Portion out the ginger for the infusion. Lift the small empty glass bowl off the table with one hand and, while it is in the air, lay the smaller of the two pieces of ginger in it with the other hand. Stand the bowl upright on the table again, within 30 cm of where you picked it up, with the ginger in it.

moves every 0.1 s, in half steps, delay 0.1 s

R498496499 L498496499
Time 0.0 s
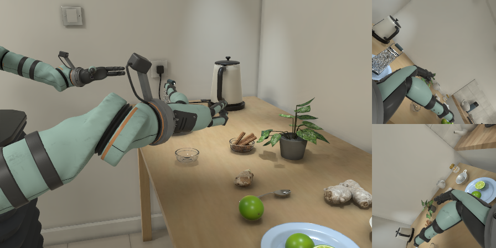C517 R502532400507486599593536499081t513490603i518589604m503590605e411547330 L437539530556483419418494444081t513510603i518411604m503411605e325523551

R498500499 L498500499
R498510499e503504490 L498510499e504504505
R498520499e505510482 L498520499e507510508
R500532500e505520482 L500530500e507520508
R501540498e506528485 L500538500e507526508
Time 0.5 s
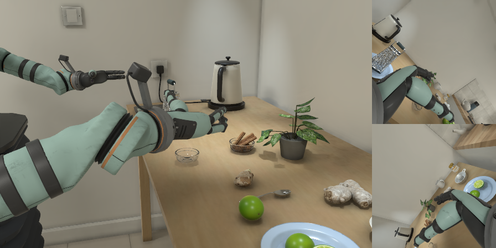C517 R503537400507486599593536498081t513490603i518589604m503590605e412550327 L437544530556483419418494444081t513510603i518411604m503411605e326525553

R499548497e504534489 L500546500e508532507
R498548499e503536490 L499548497499500502500e509534505
R498540499500500500500e505534491 L498540499e506530506
R498536499e506534490 L498536499e504530505
R498536499e506534490 L498536499e504532505
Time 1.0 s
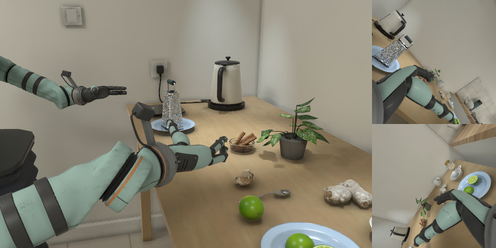C517 R503549400507487599593536498081t513490603i518589604m503590605e413557325 L437556530557483419418493444081t513510603i518411604m503411605e328532554

R498540499e505536491 L498540499e507532504
R498540499e504536493 L498540499e507532504
R498538499e505536491 L498536499e507530504
R498538499e505536491 L498536499e507530504
R498536499501500503500e506534490 L498536499e505530503
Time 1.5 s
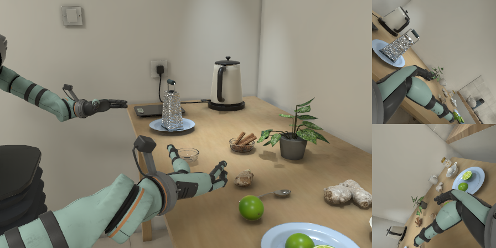C517 R503562400507487599593536498081t513490603i518589604m503590605e414569322 L437569530557483419418493444081t513510603i518411604m503411605e330542555

R498534499e508534491 L498536499500500500500e507530504
R498536499e507536492 L498538499e507532504
R498536499e507536492 L498538499e507532504
R497536501e508534491 L498536499e507530504
R497536501e508534491 L498536499e509530505
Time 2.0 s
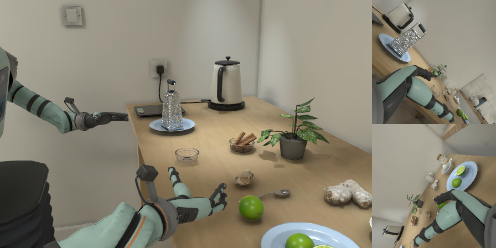C517 R503573400507487599593537498081t513490603i518589604m503590605e416578319 L437580530557484419418492444081t513510603i518411604m503411605e331551556

R498534499501500498500e508534491 L498534499e509530505
R498536499e508532491 L498536499e510530503
R498534499e508530491 L497534498e510528503
R496526500e509526489 L497528498499500497500e510524503
R496518500501500498500e512518484 L497520501e508520502
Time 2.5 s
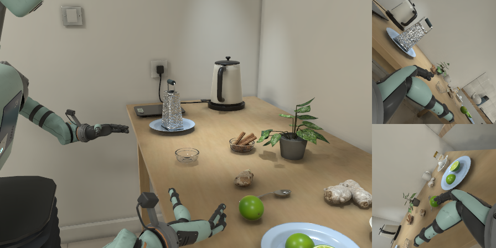C517 R503583400507487599593537498081t513490603i518589604m503590605e417586315 L437590530557483419418493444081t513510603i518411604m503411605e333558557

R496508500e512508486 L498510499501500498500e505510503
R498498499e506502494 L497500498501500498500
R498494499501500498500e502502501
Re500504504
hold
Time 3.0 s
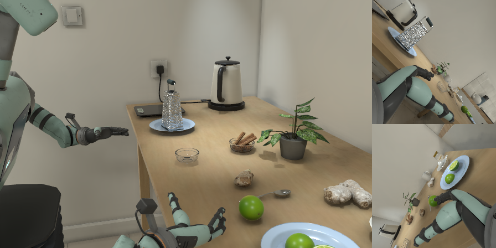C517 R503584400507486599593536498081t513490603i518589604m503590605e419586313 L437591530557483419418494444081t513510603i518411604m503411605e334558557

hold
R506498517494500499500t500501500i500499500e529480493 L517494498503500502500
R513492537488502498500t500502501i500498501m500498500e546488503 L537486496509500505500
R524488559480506498500t500508502i500495501m500497500e548556545 L561478493516502509500
R536486575474510497500t500503501i500498501e562592581 L579472490522502515500
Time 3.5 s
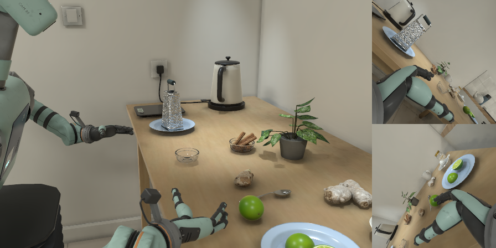C517 R506583408509494599594534494081t513492604i518587605m503588605e426589317 L445589529556490418417495444081t513510603i518411604m503411605e338559560

R542486584471512495500m500497500 L590470487525502517500
R540488587466512495500t500500499i500499500 L595472487527500518500
R537490585464514495500t500503501i500497501m500499500 L592476483530500519500
R534494581465514494500t500512502i500492502m500497501 L585480479532502520500
R531502575465512494500t500501500i500499500m500499500 L579486478532502520500
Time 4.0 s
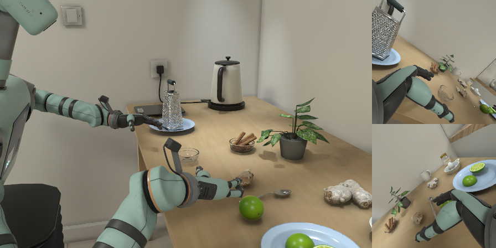C517 R517582431521523595593524474074t513498605i518583606m503585605e450601341 L470584525554521418417495445081t513510603i518411604m503410605e356570566

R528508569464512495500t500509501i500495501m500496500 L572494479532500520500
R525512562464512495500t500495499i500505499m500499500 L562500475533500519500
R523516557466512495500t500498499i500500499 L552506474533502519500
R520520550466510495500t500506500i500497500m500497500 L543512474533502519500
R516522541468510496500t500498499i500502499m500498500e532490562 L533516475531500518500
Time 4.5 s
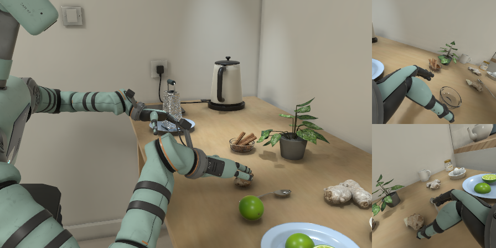C517 R525587448532551579590508458068t513501605i518580606m503582606e465600363 L487587518545553428417497445081t513510603i518411604m503410605e380571569

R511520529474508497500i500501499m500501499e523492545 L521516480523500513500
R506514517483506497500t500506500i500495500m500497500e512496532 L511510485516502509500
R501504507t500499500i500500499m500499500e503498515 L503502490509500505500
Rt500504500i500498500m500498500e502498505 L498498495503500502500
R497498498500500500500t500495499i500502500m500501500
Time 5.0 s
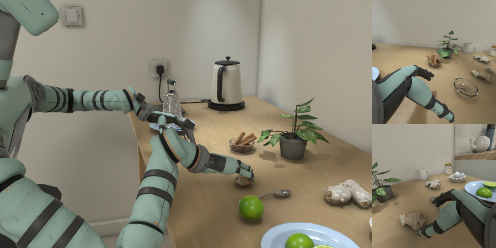C517 R528591452537561570588500453064t513502605i518579605m504580605e467599370 L490590516541565436417498444081t513510603i518411604m503410605e389571568

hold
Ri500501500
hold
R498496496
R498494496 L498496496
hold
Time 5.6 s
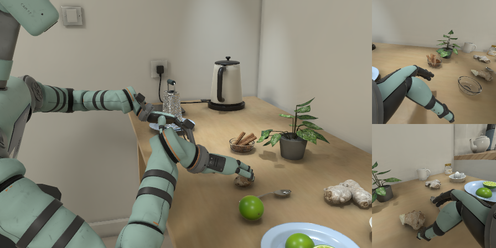C517 R527591452537561570588500453069t513499604i518580606m503580605e467599370 L490590516541565436417498445081t513510603i518411604m503410605e389571568

hold
hold
R504502505500498500500t500501500i500499500m500499500 L510494487
R510508510t500503500i500498500m500497500 L523492472
R518514517500496500500t500504501i500499500m500499500 L537494454
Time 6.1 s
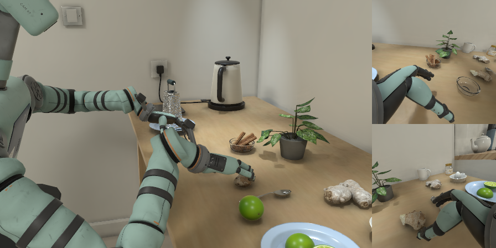C517 R528591453537561570589500454068t513499604i518579606m504580605e468598371 L492590513541565436417498445081t513510603i518411604m503410605e390572568

R523518524500492500500t500509501i500496501m500497500 L548498440498500499500
R521522528500490500500t500502500i500497500m500497500 L554510434
R518524529500492500500t500503500i500498500m500499500 L555524432
R516522528500492500500t500498499i500502499m500498500 L547534437498498499500
R511518525500492500500t500501500i500498500m500497500e511486513 L539536447
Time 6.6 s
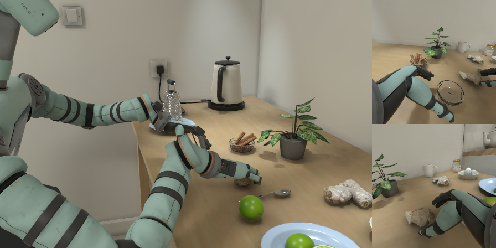C517 R534598461531562572592500460059t513505605i518576606m504577605e470597374 L506594497541564435417497445081t513510603i518411604m503410605e409583558

R507514520t500503500i500498500m500498500 L530530459
R506510513t500501500i500499500m500498500 L518522471
R506506510t500501500 L511518481
R502504508t500507500i500496500m500497500 L508512486
R500502504t500499500i500501500m500499500
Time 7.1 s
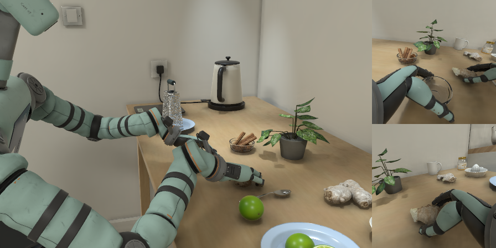C517 R537602466530561573593500463054t513507605i518574606m504574605e471595377 L513601488541564435417497444081t513511603i518411604m504410605e418592548

Rt500506500i500496500m500497500
R498500499499500502500t500496500i500500499m499499500
Rt500501500i500499500m499497500 Lt500497501m499503500
Rt500505500i500495500m499492500 Lt500499500m499509500
Rt500510499i500489500m499488500 Lm499512500
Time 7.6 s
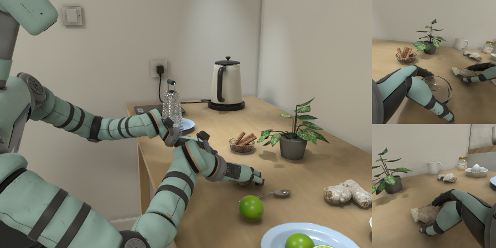C517 R537602466530562573593500462052t513509605i518573605m504573605e471595378 L513601488542564435417497444081t513510603i518410604m504411605e418592547

Rt500510500i500488500m499488500 Lt500501500m499513500
Rt500510500i500488500m499488500 Lm499512500
Rt500502500i500498500m499501500 Lt500490502i500504501m499500500
Rt501509498i500495499m499501499 Lt500482503i500509502m499499500
Rt501516496i499492498m499499499 Lt500478503i500511503m500500501
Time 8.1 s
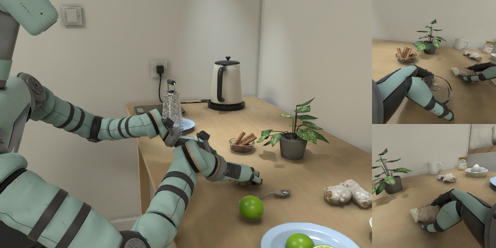C517 R537602466529562573593500463037t513515605i518564606m504564605e471595378 L513601488542564435417497444073t513504605i518414605m504423605e418592547

Rt501516496i499490498m499497499 Lt500485502m500503501
Rt501517496i499487497m499494499 Lt500485500i499514503m500507500
hold
hold
R498500499
R498498499
